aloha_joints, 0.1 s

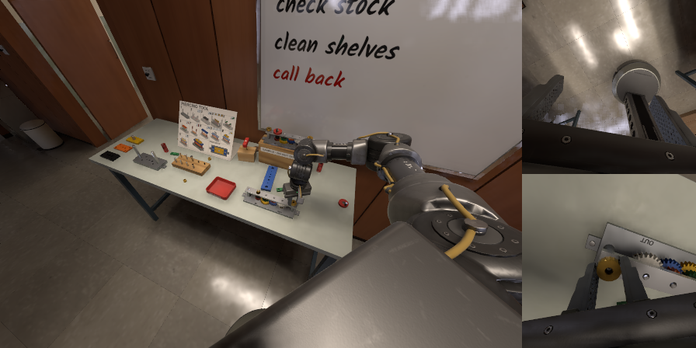R joints 65 53 -87 97 -74 -17 149, 462 -389 78, 0 0 -100, 31 95 0, 28. L joints -27 139 29 104 -70 39 135, 466 429 474, 0 0 -100, 0 -100 0, 110. Torso joints 900. Base. Head -28 46. Camera 121 -38 747, 61 -33 -72, -47 -88 0
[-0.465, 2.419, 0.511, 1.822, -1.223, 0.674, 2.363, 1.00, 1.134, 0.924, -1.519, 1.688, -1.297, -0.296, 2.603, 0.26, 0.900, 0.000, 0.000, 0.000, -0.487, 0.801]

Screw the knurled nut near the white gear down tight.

[-0.466, 2.419, 0.510, 1.822, -1.223, 0.674, 2.363, 1.00, 1.123, 0.923, -1.502, 1.686, -1.305, -0.301, 2.728, 0.17, 0.900, 0.000, 0.000, 0.000, -0.487, 0.802]
